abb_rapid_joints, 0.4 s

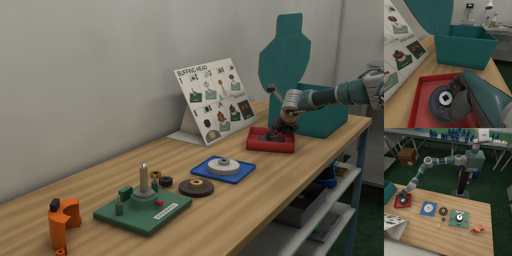R joints 89 85 -112 59 -127 41 -60, 460 -798 45, 55 -15 -82, -28 -96 -1, 31, tips 15 15 124, 15 78 125, 6 44 74, -10 40 66, -21 39 59. Torso joints 664. Base. Camera 160 743 538, 36 -89 -29, -93 -38 1
MoveAbsJ [88.7,84.6,-111.7,59.1,-126.7,41.2,-59.9], vmax, fine, tool0;
g_MoveTo 30.7;
Set_thumb [15.0,15.2,124.0];
Set_index [14.6,78.2,125.5];
Set_middle [6.4,43.6,73.7];
Set_ring [-9.7,39.8,65.8];
Set_little [-21.2,39.2,59.2];
Set_torso [664.3];
Set_base [0.0,0.0,0.0];

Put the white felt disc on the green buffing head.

MoveAbsJ [94.6,88.3,-105.6,64.1,-127.7,49.5,-67.9], vmax, fine, tool0;
g_MoveTo 29.9;
Set_thumb [15.0,16.1,124.0];
Set_index [14.6,77.3,125.5];
Set_middle [6.4,44.3,73.2];
Set_little [-21.0,39.1,59.3];
